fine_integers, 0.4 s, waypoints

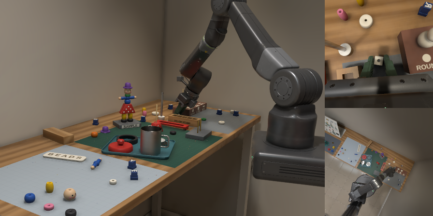R 507 -484 18, 47 -20 -86, -39 -92 0, 24. Base. Camera 222 1256 458, 20 -95 -23, -98 -21 4
50733,-48428,1764,28690,-5814,7963,2417,0,0,0

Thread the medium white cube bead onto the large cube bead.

50697,-48423,1754,28692,-5823,7968,1818,-1,-14,0
